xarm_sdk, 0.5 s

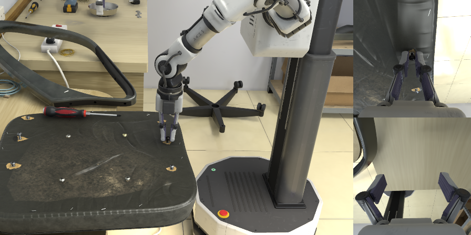R 680 -248 239, 0 0 -100, 0 -100 0, 96. L 438 465 100, -1 0 -100, -100 10 1, 12. Camera 516 1561 767, -8 -87 -49, -100 6 5
right.set_servo_cartesian([679.6, -247.5, 239.3, 179.8, 0.1, -0.1])
right.set_gripper_position(850)
left.set_servo_cartesian([437.6, 465.3, 99.5, 179.7, 0.0, -95.7])
left.set_gripper_position(107)

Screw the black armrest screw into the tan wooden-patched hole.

right.set_servo_cartesian([679.5, -247.5, 239.3, 179.9, 0.1, 0.0])
left.set_servo_cartesian([436.7, 465.6, 99.1, 179.9, 0.0, -163.4])
left.set_gripper_position(71)
